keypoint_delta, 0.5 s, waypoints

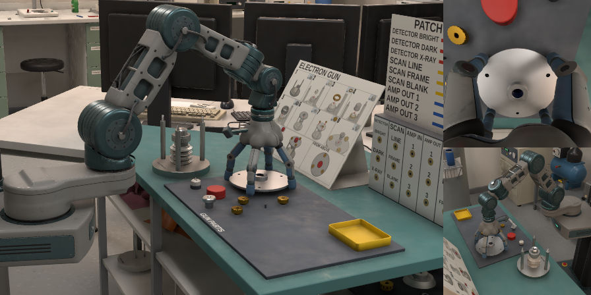R 109 596 1698, 0 100 0, 33 0 94, 150, tips 0 -84 158, 85 0 159, 0 86 159, -85 0 159. Base. Camera 625, 0 29 96, 100 -2 0

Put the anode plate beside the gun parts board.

R498501500499501494504501508t500495500i505500500m500505500r496500500 B500500500
